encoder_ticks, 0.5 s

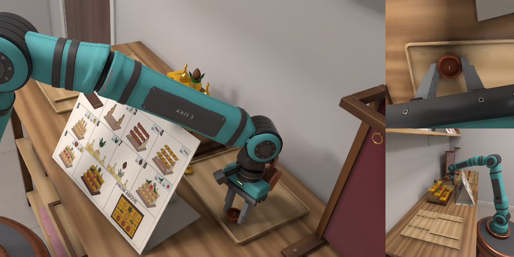R joints 9 18 95 -5 73 -37, 780 -128 788, -12 -7 -99, -50 87 0, 38. Base. Camera 457 -769 1543, 23 78 -59, 97 -21 10
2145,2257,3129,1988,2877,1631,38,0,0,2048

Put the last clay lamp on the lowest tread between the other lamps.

2144,2233,3073,1992,2954,1616,29,0,0,2048
